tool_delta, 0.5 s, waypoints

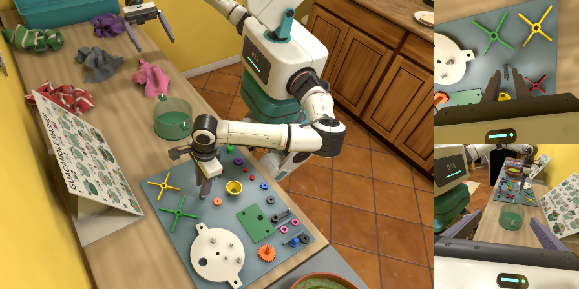R -198 651 1074, 49 43 -76, -84 0 -54, 128. L 2 821 540, 0 100 0, -48 0 88, 30. Base. Camera 893, 4 75 66, 100 -6 0

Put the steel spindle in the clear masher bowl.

R500500501501499500500 L500500500500500500470 B500500501
